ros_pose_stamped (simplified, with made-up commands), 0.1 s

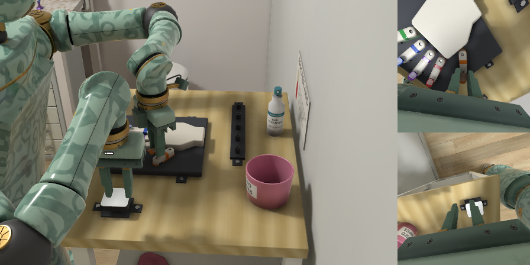R 423 -198 101, 1 1 -100, -100 0 -1, 27. L 466 0 57, 1 0 -100, 59 -81 0, 17. Base. Camera 638 -901 725, -7 82 -57, 100 7 -2
right_pose: {position: {x: 0.4234, y: -0.1983, z: 0.1015}, orientation: {x: -0.706, y: 0.708, z: 0.001, w: 0.005}}
right_gripper: {position: 0.0270}
left_pose: {position: {x: 0.4663, y: -0.0003, z: 0.0569}, orientation: {x: -0.951, y: -0.308, z: -0.005, w: 0.000}}
left_gripper: {position: 0.0168}
base: {forward: 0.0000, left: 0.0000, turn_left: 0.000}

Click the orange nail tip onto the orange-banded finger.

right_pose: {position: {x: 0.4235, y: -0.1981, z: 0.1014}, orientation: {x: -0.706, y: 0.708, z: 0.001, w: 0.005}}
left_pose: {position: {x: 0.4660, y: -0.0003, z: 0.0473}, orientation: {x: -0.951, y: -0.308, z: -0.005, w: 0.000}}
left_gripper: {position: 0.0123}
base: {forward: 0.0000, left: -0.0001, turn_left: 0.000}
